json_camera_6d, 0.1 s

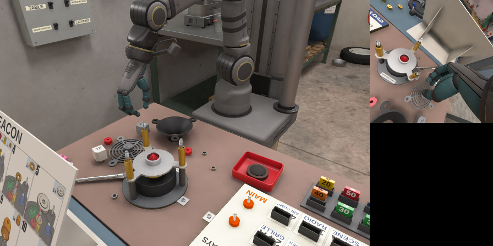R -109 -36 664, 20 74 65, -71 56 -42, 18, tips 13 25 104, 20 55 105, 5 56 105. Base. Camera 470, -2 -85 -52
{"arm": {"position": [-0.109, -0.036, 0.664], "rotation": [0.669, 0.378, -0.640, -0.715, 0.563, -0.415], "gripper": 0.018, "thumb": [0.013, 0.025, 0.104], "index": [0.020, 0.055, 0.105], "middle": [0.005, 0.056, 0.105]}, "base": [0.000, 0.000, 0.000]}

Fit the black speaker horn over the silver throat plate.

{"arm": {"position": [-0.109, -0.032, 0.703], "rotation": [0.590, 0.405, -0.698, -0.717, 0.660, -0.223], "gripper": 0.019, "thumb": [0.013, 0.024, 0.104], "index": [0.020, 0.055, 0.105], "middle": [0.005, 0.056, 0.104]}, "base": [0.000, 0.000, 0.000]}
